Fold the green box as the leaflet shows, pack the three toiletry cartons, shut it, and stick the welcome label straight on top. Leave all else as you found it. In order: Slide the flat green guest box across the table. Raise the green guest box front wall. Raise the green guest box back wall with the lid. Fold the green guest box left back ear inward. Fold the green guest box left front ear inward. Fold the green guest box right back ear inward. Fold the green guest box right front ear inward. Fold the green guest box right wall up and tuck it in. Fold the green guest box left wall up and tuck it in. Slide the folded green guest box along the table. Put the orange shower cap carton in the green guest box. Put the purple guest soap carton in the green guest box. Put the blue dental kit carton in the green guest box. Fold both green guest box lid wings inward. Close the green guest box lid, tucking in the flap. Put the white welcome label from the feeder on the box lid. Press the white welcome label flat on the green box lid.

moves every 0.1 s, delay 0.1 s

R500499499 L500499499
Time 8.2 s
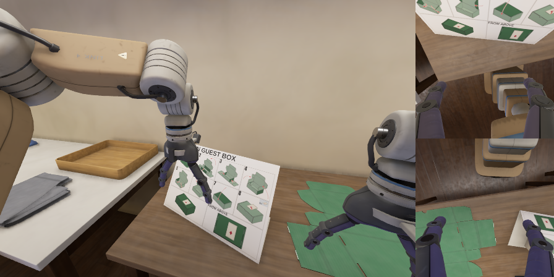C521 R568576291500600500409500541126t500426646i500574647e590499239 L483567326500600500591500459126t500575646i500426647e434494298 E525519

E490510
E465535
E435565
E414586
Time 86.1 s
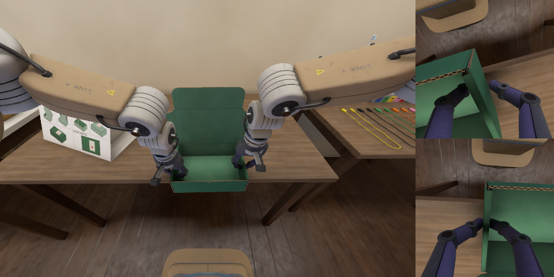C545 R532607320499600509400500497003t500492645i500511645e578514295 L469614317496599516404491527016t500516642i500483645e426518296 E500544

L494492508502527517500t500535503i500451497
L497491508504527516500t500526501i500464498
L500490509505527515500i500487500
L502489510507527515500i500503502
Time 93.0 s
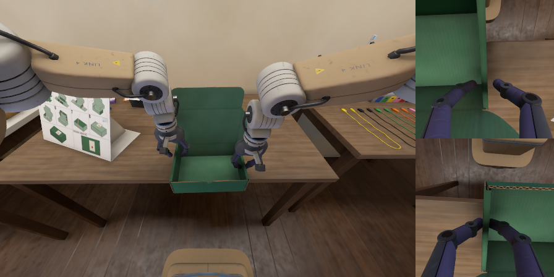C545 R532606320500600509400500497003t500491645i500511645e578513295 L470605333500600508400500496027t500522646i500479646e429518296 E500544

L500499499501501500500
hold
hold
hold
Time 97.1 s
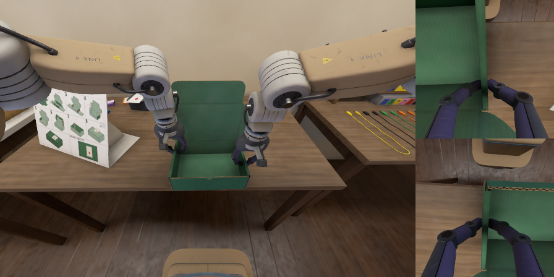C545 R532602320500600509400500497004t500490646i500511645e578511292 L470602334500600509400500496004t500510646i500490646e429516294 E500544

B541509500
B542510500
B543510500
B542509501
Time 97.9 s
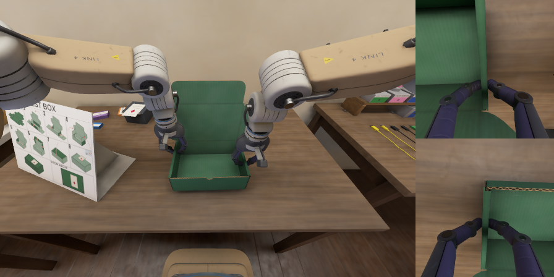C545 R532602320500600509400500497004t500490646i500511645e578511291 L470602333500600509400500497004t500510646i500490646e429516293 E500544

R500499498 B521505500
B514504500
B507501500
hold
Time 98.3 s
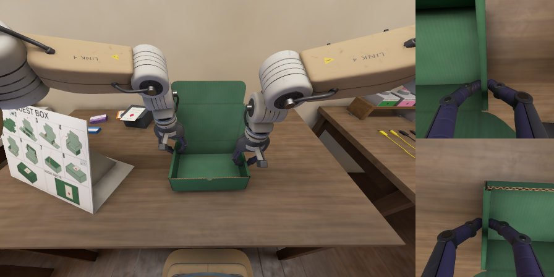C546 R532602320500600509400500497004t500490646i500511645e578511292 L470602333500600509400500497004t500510646i500490646e429516294 E500544

hold
hold
hold
hold
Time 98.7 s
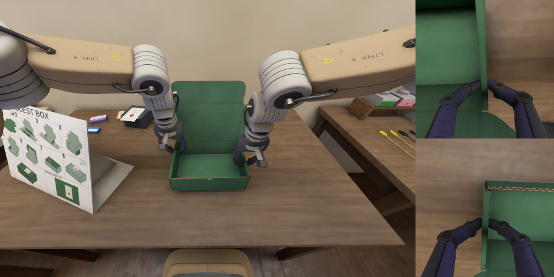C545 R532602320500600509400500497004t500490646i500511645e578511294 L470602333500600509400500496004t500510646i500490646e429516295 E500544

hold
hold
R496504497500501500500 L497504500500501500500
R493509496500502500500 L495509502500503500500
R494510497500502500500 L496510501
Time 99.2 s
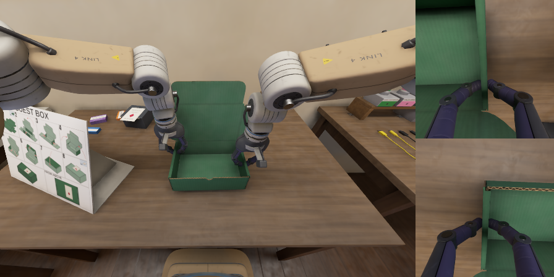C545 R531603320500600509400500497004t500490646i500511645e577511294 L469603334500600509400500497004t500510646i500490646e428516296 E500544

R497507499 L498507500
R499504499 L500503499
hold
hold
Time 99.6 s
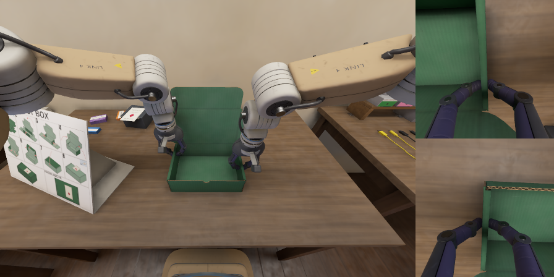C545 R530606319500600508400500499004t500490646i500511645e575514295 L468606334500600509400500499004t500510646i500490646e428518296 E500544

L500499498
hold
Rt500511495i500485493 Lt500489495i500516493
Rt500504498i500495498 Lt500496499i500506498
Rt500499500i500501500 Lt500501500i500499500
Rt500497500i500503500 Lt500503500i500497500
Rt500495500i500505500 Lt500505500i500495500
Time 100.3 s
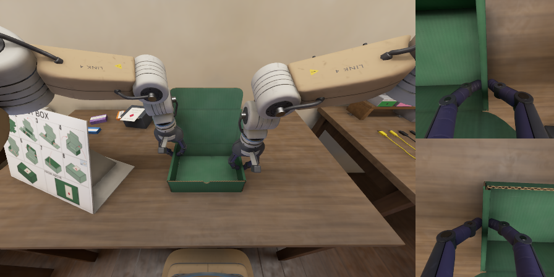C545 R530606319500600509400500499007t500488646i500512646e575514295 L468606334500600509400500499007t500512646i500489647e428519296 E500544

Rt500486499i500513500 Lt500514499i500485499
Ri500510501 Lt500514499i500487500
R501499498t500492500 Lt500509500
Rt500499500
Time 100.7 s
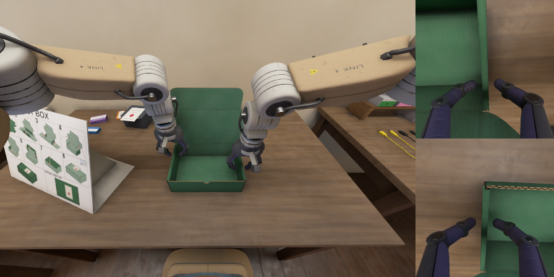C545 R529606319500600509400500499030t500475646i500522646e575514295 L468606334500600509400500499033t500526646i500477646e428519296 E500544

hold
R500496499 L500497499t500499500
R500486499 L500487499
R503474498 L499476496
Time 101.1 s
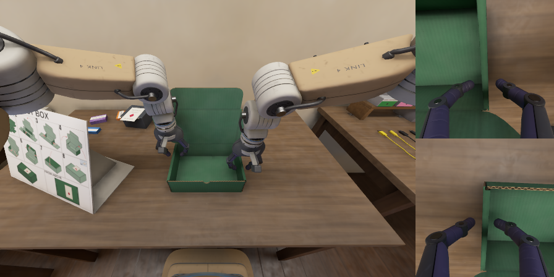C545 R530606319500600509400500499031t500476646i500523647e576514295 L468606334500600509400500499035t500526646i500475646e428518296 E500544

R516468494501500500500 L493468484501500500500e488477490
R528471491502500500500 L486470470502500500500e476471485
R523482493 L479480457502500500500e466477484
R509493497 L477492453502500500500
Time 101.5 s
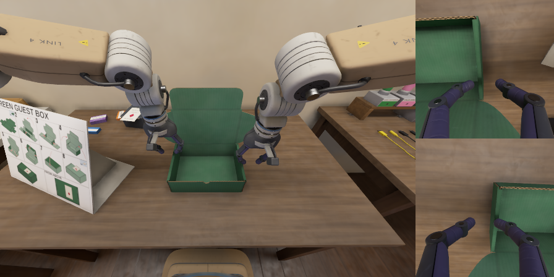C545 R537594317499599511400499499031t500476646i500523647e583507291 L464594326500599512400500499035t500526646i500475646e422510292 E500544

L484499469
L493500488
hold
hold
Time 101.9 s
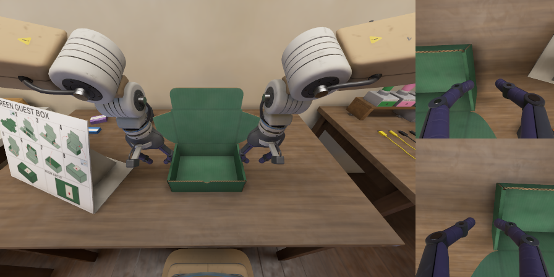C545 R538594318500599510400500499031t500476646i500523647e585506290 L459594316500599513400500499035t500526646i500475646e412506288 E500544

hold
hold
R500496499 L500496499e500503503
R500490499e503504506 L501489499e498506507
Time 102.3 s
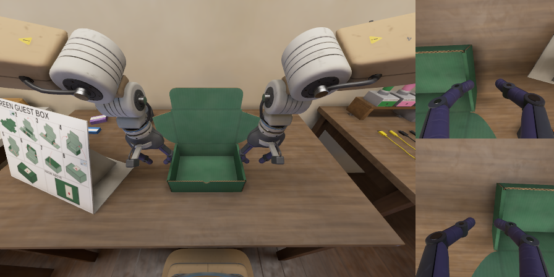C545 R538594317500599510400500499031t500476646i500523647e585506290 L459594316500599512400500499035t500526646i500475646e412506288 E500544

R500481499e504505509 L500481499e497504508
R501475499e503501508 L500476499e497500507
R500472498e501496506 L500472499e499494505
R500475498e499490503 L500474498e501488503
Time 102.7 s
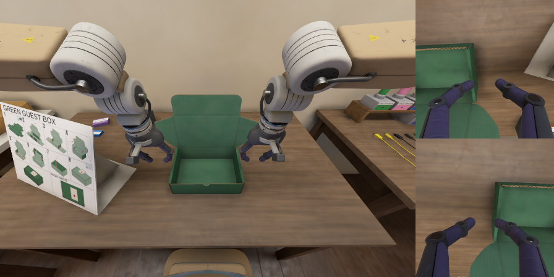C545 R538592318500599510400500499031t500476646i500523647e587513293 L459592317500599512400500499035t500526646i500474646e410514291 E500544

R500478498e498485501 L500478498e502483501
R500480499e498482500 L500480499e502481500
R500484499e498484501 L500485499e502484501
Re499491502 Le501492502
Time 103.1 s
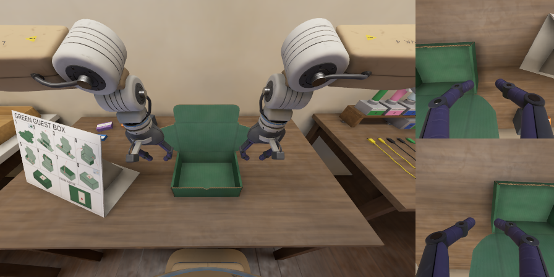C545 R538592319500599510400500499031t500476646i500523647e587516295 L459592318500599513400500499035t500526646i500474646e410516293 E500544

R500498499 L500498499
hold
hold
hold
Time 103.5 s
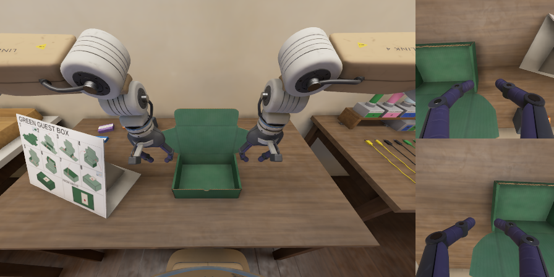C545 R538594320500599510400500499031t500476646i500523647e587516295 L459594318500599512400500499035t500526646i500474646e411516293 E500544

hold
B499504495
B496510485
B493518473
B491525463
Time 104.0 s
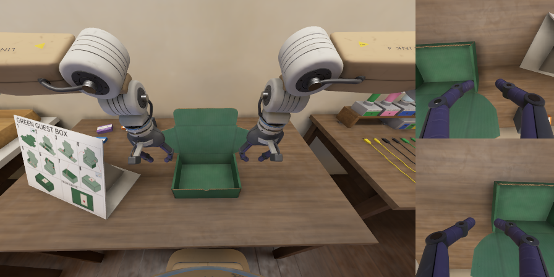C545 R538594319500599510400500499031t500476646i500523647e586516295 L459594318500599512400500499035t500526646i500474646e410516293 E500544

B489532454
B487539444
B486544436
B484549429
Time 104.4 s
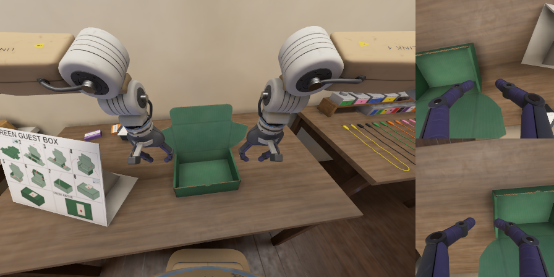C545 R538594319500599510400500499031t500476646i500523647e586516295 L459594318500599512400500499035t500526646i500474646e410516293 E500544

B483551426
B483554422
B483557418
B483557419
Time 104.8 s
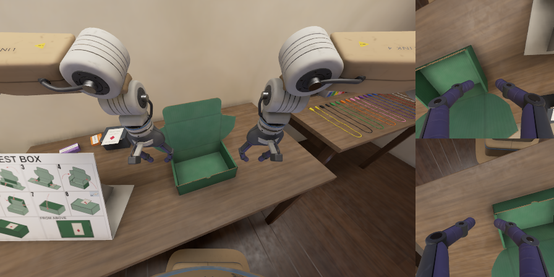C545 R538594320500599510400500499031t500476646i500523647e586516295 L459594318500599512400500499035t500526646i500474646e410516294 E500544

B482558417
B482555420
B483552425
L501498499 B485548431
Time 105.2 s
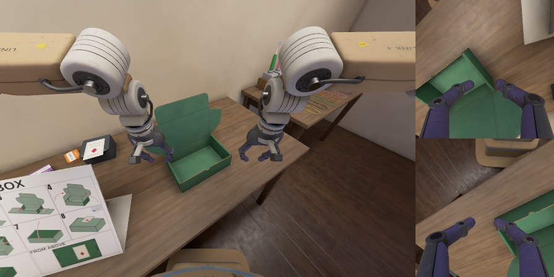C545 R538594320500599510400500499031t500476646i500523647e587516295 L459594318500599512400500499035t500526646i500474646e411516294 E500544

B486543437
B488537446
B489532454
B491526463
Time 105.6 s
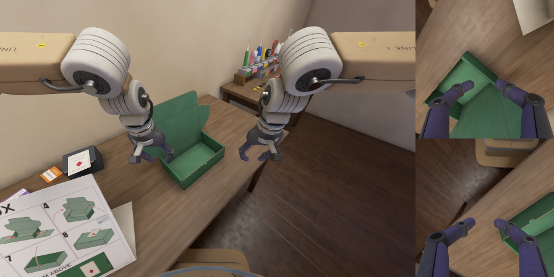C545 R538594320500599510400500499031t500476646i500523647e587516295 L459594319500599512400500499035t500526646i500474646e411516294 E500544

B494517475
B497510486
hold
hold
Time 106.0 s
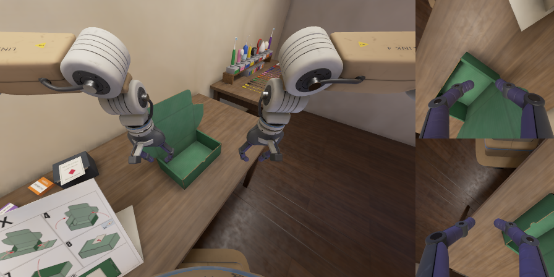C545 R538594320500599511400500499031t500476646i500523647e587516295 L460594319500599513400500499035t500526646i500474646e411516294 E500544

hold
hold
hold
hold
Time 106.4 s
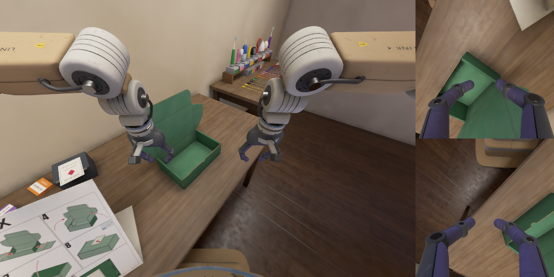C545 R538594320500599510400500499031t500476646i500523647e587516295 L459594318500599512400500499035t500526646i500474646e410516293 E500544

hold
L474496499500496500500t500511500i500489500e481490489
L448494499500491500500t500518500i500482500e461478475
L436492499500490500500e457475467
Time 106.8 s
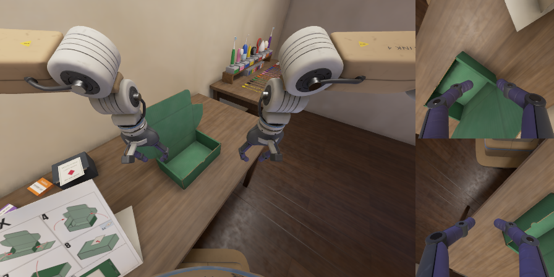C545 R538594319500599510400500499031t500476646i500523647e586516295 L452593318499599513400500495045t500531646i500470646e407514291 E500544

L434492499500490500500e461478464
L435494498501490500500e461490466
L437496498502492501500e463503471
L437500498502493501500e463512472
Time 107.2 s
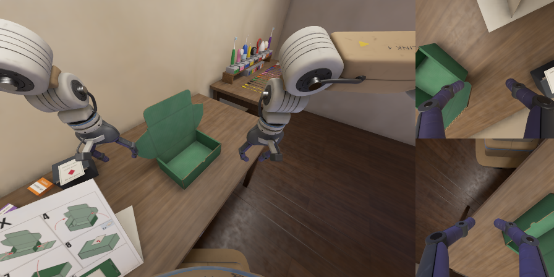C545 R538594320500599510400500499031t500476646i500523647e587516295 L425591318498599513402501481070t500544646i500457646e389506277 E500544

L436503497503493502500e465517472
L436507496503488502500e470518474
L438509496503481502500
L439511497502473502500
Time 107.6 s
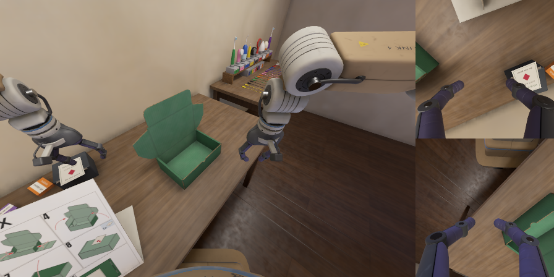C545 R538594320500599510400500499031t500476646i500523647e587516295 L398594317496599516406501467070t500544646i500457646e374513264 E500544

L440512497501468503500
L439513497501466503500
L439514498502468503500
L438517498501472502500
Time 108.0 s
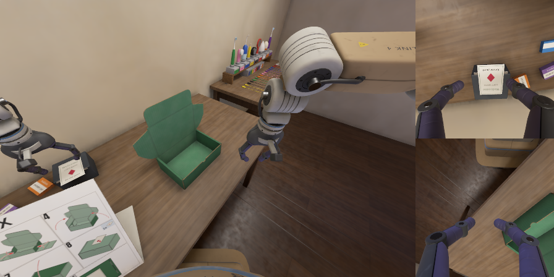C545 R538594320500599510400500499031t500476646i500523647e587516295 L372600316487598514429501429070t500544646i500457646e367521257 E500544

L440518498501479502500
L440519498501485503500
L441521498501488503500
L440522498501490502500e503518514
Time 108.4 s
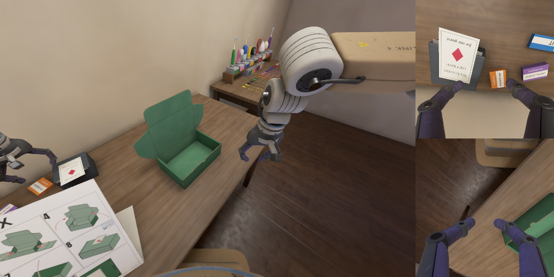C545 R538594320500599510400500499031t500476646i500523647e588516295 L347609315482598510451500413070t500544646i500457646e365527256 E500544

L444520499501491502500e507522522
L465512499
L489503501
L500498501501500502500
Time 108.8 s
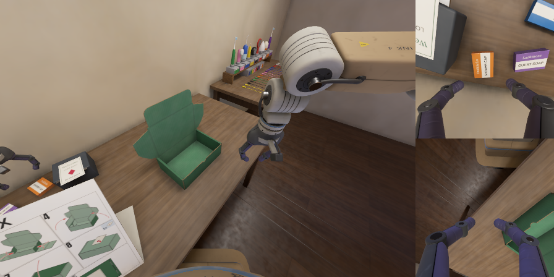C545 R539594320500599510400500499031t500476646i500523647e588516295 L328616314481598508460500408070t500544646i500457646e367534262 E500544

L502497500
hold
L501501499
L500518500
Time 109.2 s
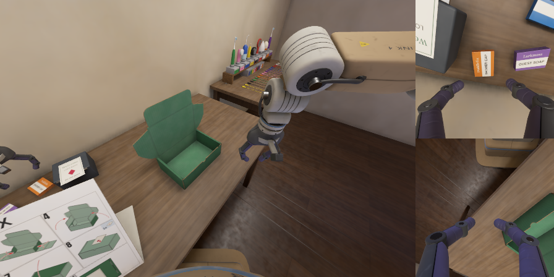C545 R538594320500599510400500499031t500476646i500523647e588516295 L328616315479597509460500408070t500544646i500457646e367534262 E500544

L498535502
L497541502
L497538502
L498528501e508527514
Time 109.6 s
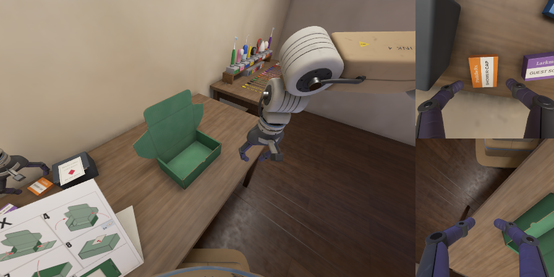C545 R538594320500599510400500499031t500476646i500523647e588516295 L327630316479597508461500408070t500544646i500457646e369540266 E500544

L498519500
L500510498
L501502498
hold
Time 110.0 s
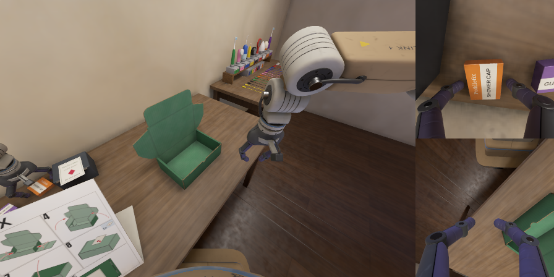C545 R538594320500599510400500499031t500476646i500523647e588516295 L326638316479597509460500408070t500544646i500457646e371548269 E500544

hold
Lt500495500i500505501
hold
Lt500495500
Lt500495500i500505500
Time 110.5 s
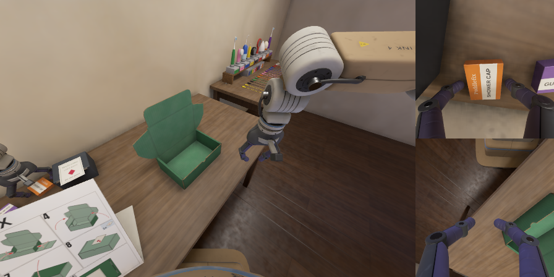C545 R538594320500599510400500499031t500476646i500523647e587516295 L325638317479597509460501408067t500541646i500458646e370548269 E500544

Lt500495500
Lt500495500i500505500
Lt500495500i500499500
Lt500495500i500499500
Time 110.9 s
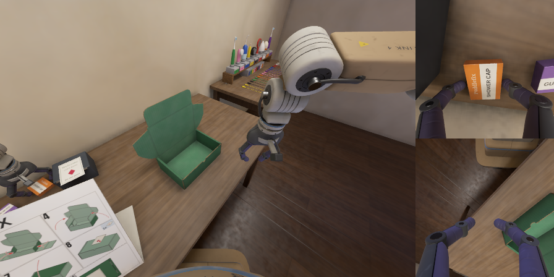C545 R538594320500599510400500499031t500476646i500523647e587516295 L325638316479597509460500408060t500536646i500460646e370548269 E500544

Lt500495500
L502499499t500495500
Lt500495500
Lt500495500
Lt500495500
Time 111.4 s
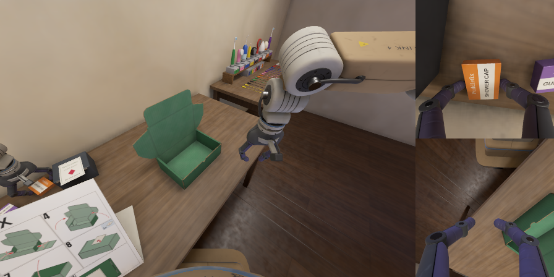C545 R538594320500599510400500499031t500476646i500523647e587516295 L325638316479597509461500408057t500532646i500459646e371548269 E500544

Lt500495500
Lt500494500
hold
Lt500494499
Lt500497499i500504500
Lt500494498i500509499
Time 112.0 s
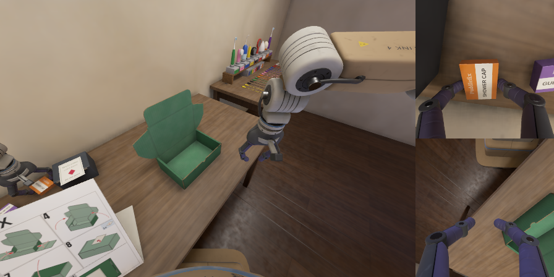C545 R538594320500599510400500499031t500476646i500523647e587516295 L325638316479597508461500408053t500527646i500458646e371548270 E500544

Lt500492498i500514499
Lt500491498i500515499
Lt500490498
L502496498
L503483498i500514498
L505466497
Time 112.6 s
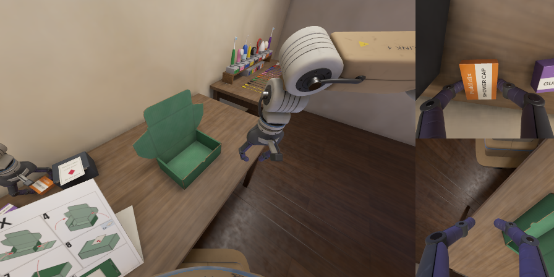C545 R538594320500599510400500499031t500476646i500523647e587516295 L326637316479597509460500408050t500526646i500460647e371548269 E500544

L508450495
L510445494
L507462495
L504485497
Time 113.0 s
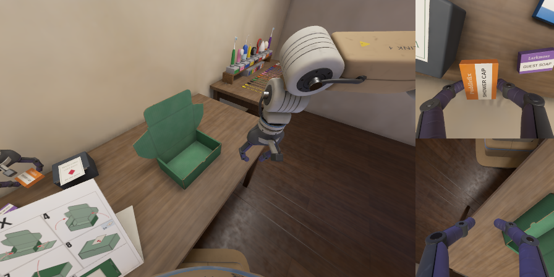C545 R539594320500599510400500499031t500476646i500523647e588516295 L328618315479597510460501408049t500526646i500460646e367538263 E500544

hold
hold
L501498499
hold
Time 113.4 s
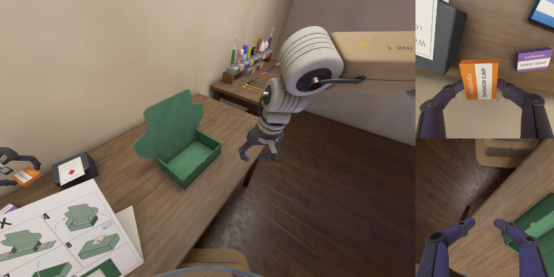C545 R538594320500599510400500499031t500476646i500523647e588516295 L328617315479597509460500408049t500526646i500460646e367537262 E500544

L513491497500502500500
L534479493500505499500
L549468489499507499500e491488477
L554464489499509499500e496478483
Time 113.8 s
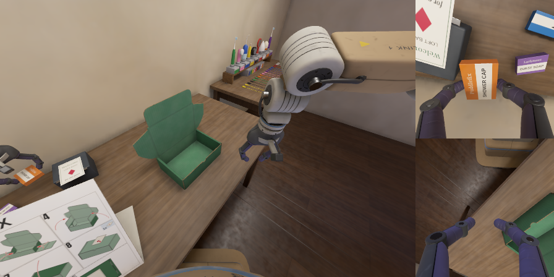C545 R539594320500599510400500499031t500476646i500523647e588516295 L337612314480598510456500410049t500526646i500460646e365536258 E500544

L555466490499509498500e502469491
L555468490499508498500e506465495
L556469490499507498500e509465499
L557473492498505498500e512468505
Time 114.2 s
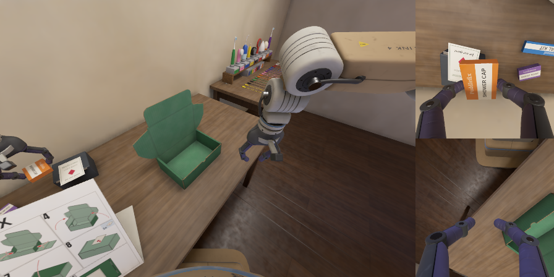C545 R538594320500599510400500499031t500476646i500523647e588516295 L359599311482598512445500416049t500526646i500460646e364525251 E500544

L560477495498503498500e516471513
L561480499499502499500e520473519
L562482501e524474524
L562484501e528475526
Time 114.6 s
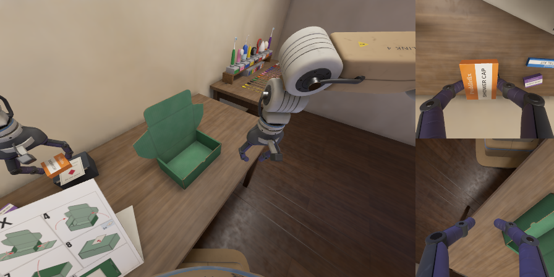C545 R538594320500599510400500499031t500476646i500523647e587516295 L384590310483598512441500419049t500526646i500460646e370513255 E500544

L563485502e535471525
L564484502e541469524
L562484502e542474523
L563484502e544479523
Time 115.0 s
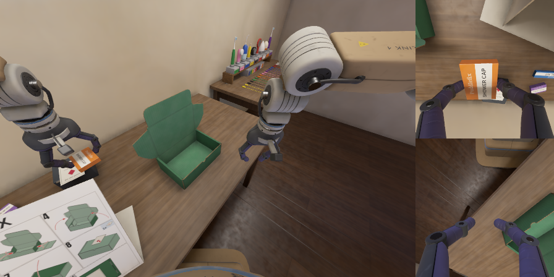C545 R538594320500599510400500499031t500476646i500523647e587516295 L409584311483598512442500419049t500526646i500460646e383500265 E500544

L564486502500501499500e546484522
L565488504500502499500e548488521
L560496510499503499500e549495523
L555510519499504499500e549505527
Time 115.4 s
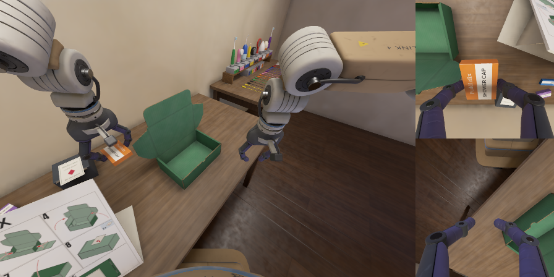C545 R538594320500599510400500499031t500476646i500523647e587516295 L434578314483598512440500420049t500526646i500460646e402492274 E500544

L548523527500504499500
L541532532501503500500
L536536535
L535538536
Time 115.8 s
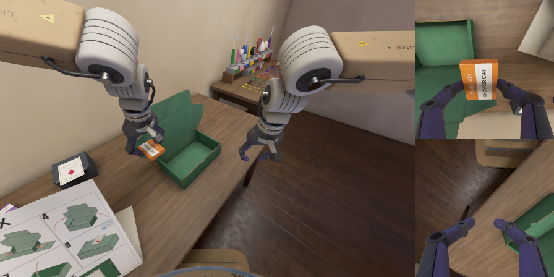C545 R538594320500599510400500499031t500476646i500523647e587516295 L453589326483598512436499423049t500526646i500460646e422497285 E500544

L532540535502500500500
L530542534
L520546529e533550515
L508552522e518554514
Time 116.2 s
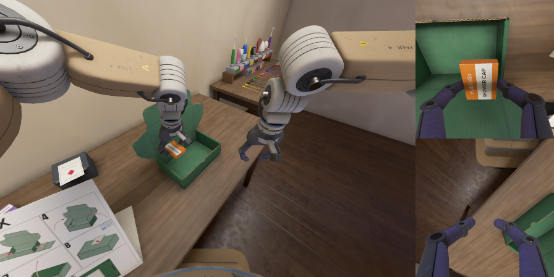C545 R538594319500599510400500499031t500476646i500523647e586516295 L466606340482598512437499423049t500526646i500460646e441513294 E500544

L497557514502500500500e506556513
L492555508e503551508
L492548504e503544504
L495536502e503535500
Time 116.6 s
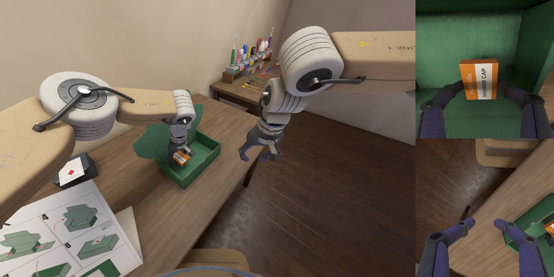C545 R538594319500599511400500499031t500476646i500523647e587516295 L466630346482598513437499422049t500526646i500460646e447535299 E500544

L497521500
L498509499
hold
hold
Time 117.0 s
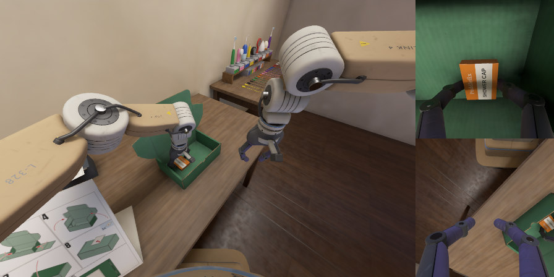C545 R538594319500599511400500499031t500476646i500523647e587516295 L465637347482597514437500423049t500526646i500460646e447544299 E500544

Lt500493498i500511499
Lt500498500i500504500
Lt500501500i500499500
Lt500503500i500497500
Lt500506500i500495500
Lt500526499i500483500
